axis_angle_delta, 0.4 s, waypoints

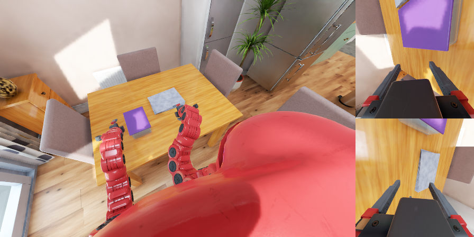R 593 -249 180, 64 0 -76, 76 0 64, 80. L 670 132 167, 75 0 -66, -66 0 -75, 80. Camera 147 -32 834, 50 -26 -83, -45 -89 0

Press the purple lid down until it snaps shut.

right position: 0.0 0.0 0.0; rotation: 0.30 0.95 -0.11 0.4
left position: -3.8 8.4 0.9; rotation: 0.29 0.75 0.59 0.3
